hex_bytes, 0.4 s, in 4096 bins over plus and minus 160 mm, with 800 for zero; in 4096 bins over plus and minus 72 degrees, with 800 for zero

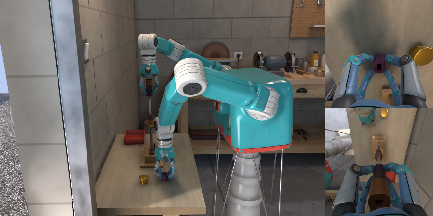R -60 273 1230, 1 100 0, -72 0 69, 28, tips 0 -20 122, 22 0 122, 0 22 122, -20 0 121. L 3 580 1054, 1 100 0, -71 0 -70, 38, tips 0 27 122, 25 0 122, 0 -25 122, -24 0 122. Base. Camera 604, 0 27 96, 100 2 0

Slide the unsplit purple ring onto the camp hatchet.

619C05740800800800E518008107FC7E88007F48007F37F380E8007E780180283E800800800DF180078B8027AD8007FF8008457FB8438007FA800800800
